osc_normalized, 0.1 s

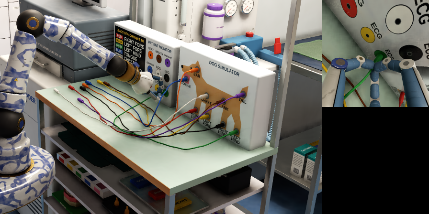R 646 -74 57, 81 -2 -58, 28 -87 42, 2, tips 0 -11 131, 4 2 129, -11 5 132. Base. Camera -543 -1580 842, 57 72 -40, 80 -60 5

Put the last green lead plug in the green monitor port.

[-0.024, 0.001, 0.003, 0.000, 0.000, 0.000, 1.00, 0.000, 0.000, 0.000, 0.000, 0.000, 0.000, 0.000, 0.000, 0.000, 0.000, 0.000, 0.000]
